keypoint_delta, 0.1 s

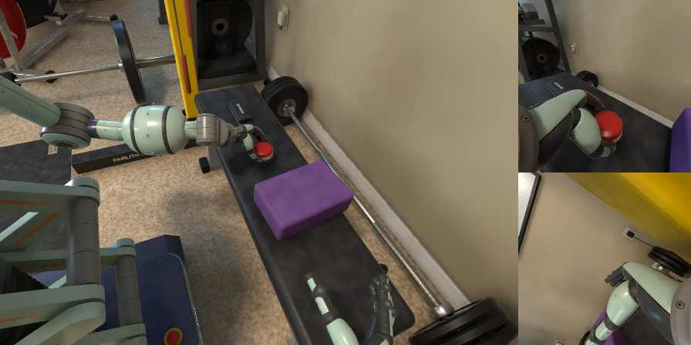R 155 411 139, -4 -2 100, 98 18 5, 96, tips 15 -12 123, 21 106 124, 4 106 125, -13 107 122. L 34 592 587, 56 82 -11, -18 0 -98, 56, tips 15 -20 124, 24 -91 125, 6 -90 125, -10 -43 56. Camera 1043, 4 76 65, 100 -5 0

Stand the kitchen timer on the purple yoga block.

R500500500500500500500500500 L501491498504500516498500486t501484497i499510500m500509499r500500500
